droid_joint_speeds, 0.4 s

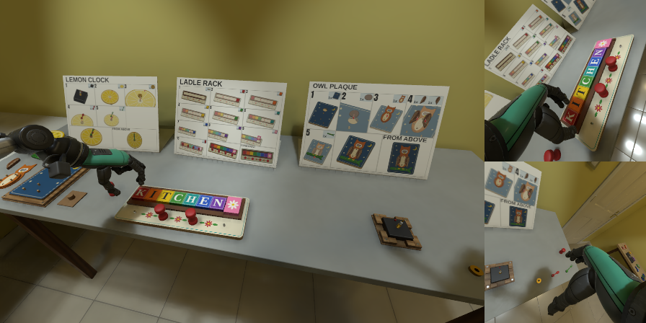R joints 115 90 -85 126 -114 100 -106, 421 -411 270, -1 0 -100, 69 -72 -1, 96, tips 15 -12 123, 21 106 124, 4 106 125, -13 107 122, -28 104 102. L joints 74 94 -76 104 108 -47 -34, 463 415 101, 1 1 -100, -82 58 0, 46, tips 15 -16 124, 24 -78 125, 6 -77 125, -10 -41 66, -22 -39 60. Torso joints 233. Base. Head 11 32. Camera 148 18 494, 76 17 -63, 20 -98 -3

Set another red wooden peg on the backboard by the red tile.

[0.00, 0.00, 0.00, 0.00, 0.00, 0.00, 0.00, 0.00, 0.000, 0.000, 0.000, 0.000, 0.000, 0.000, 0.000, 0.000, 0.000, 0.000, 0.000, 0.000, 0.000, 0.000, 0.000, -0.08, -0.02, 0.10, -0.35, -0.59, 0.10, 1.16, 0.52, 0.000, 0.000, 0.000, 0.000, 0.000, 0.000, 0.000, 0.000, 0.000, 0.000, 0.000, 0.000, 0.000, 0.000, 0.000, 0.000, 0.000, 0.000, 0.000, 0.00, 0.00]
